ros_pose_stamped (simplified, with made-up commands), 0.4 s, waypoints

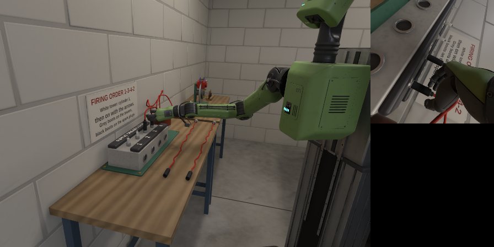R 584 -531 159, 60 -77 -21, 79 61 0, 29, tips 15 24 124, 24 69 125, 7 69 125, -10 40 66. Base. Camera 578 659 516, -14 -94 -32, -99 14 3
pose: {position: {x: 0.5843, y: -0.5313, z: 0.1585}, orientation: {x: 0.342, y: 0.698, z: -0.277, w: 0.565}}
gripper: {position: 0.0294}
thumb: {thumb_x: 0.0150, thumb_y: 0.0244, thumb_z: 0.1241}
index: {index_x: 0.0237, index_y: 0.0688, index_z: 0.1253}
middle: {middle_x: 0.0066, middle_y: 0.0688, middle_z: 0.1252}
ring: {ring_x: -0.0099, ring_y: 0.0399, ring_z: 0.0662}
base: {forward: 0.0000, left: 0.0000, turn_left: 0.000}

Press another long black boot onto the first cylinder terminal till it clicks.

pose: {position: {x: 0.5548, y: -0.5073, z: 0.1833}, orientation: {x: 0.357, y: 0.710, z: -0.295, w: 0.531}}
gripper: {position: 0.0283}
thumb: {thumb_x: 0.0153, thumb_y: 0.0248, thumb_z: 0.1242}
index: {index_x: 0.0238, index_y: 0.0685, index_z: 0.1254}
middle: {middle_x: 0.0066, middle_y: 0.0685, middle_z: 0.1253}
ring: {ring_x: -0.0099, ring_y: 0.0401, ring_z: 0.0656}
